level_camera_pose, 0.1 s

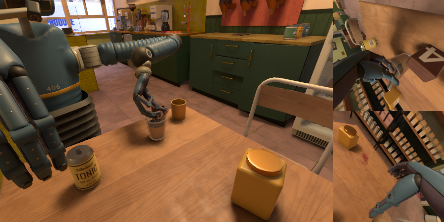R -186 136 181, 0 100 0, 76 0 -65, 116, tips 15 -27 139, 23 111 142, 6 111 142, -11 112 137. L -41 309 568, 66 64 -40, 70 -32 64, 19, tips 15 -21 144, 23 -61 142, 5 -48 141, -9 -35 60. Camera 1225, -2 48 88, 100 4 0
R453534295500600500576500435116t500500500i500500500m500500500r500500500 L490577392566564460570468564019t500500500i500500500m500500500r500500500

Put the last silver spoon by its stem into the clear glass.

L490577392566564460570468564014t500497500i501503501
